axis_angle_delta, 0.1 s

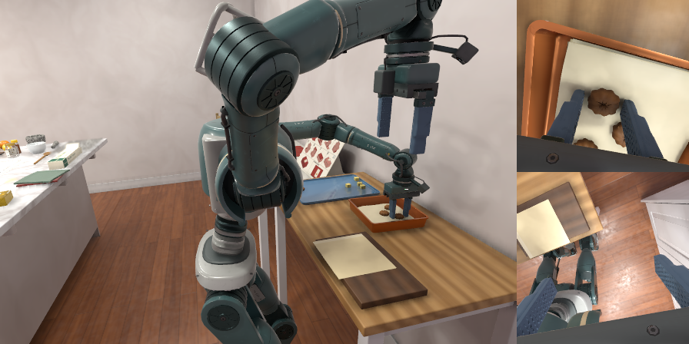R 294 -295 432, 0 0 -100, 0 -100 0, 110. L 560 154 31, 0 0 -100, -99 -11 0, 42. Base. Camera 32 -795 563, 3 94 -33, 100 -5 -5

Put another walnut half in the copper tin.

left position: 0.0 0.0 1.4; gripper: 4.9
base: 0.0 0.0 0.0
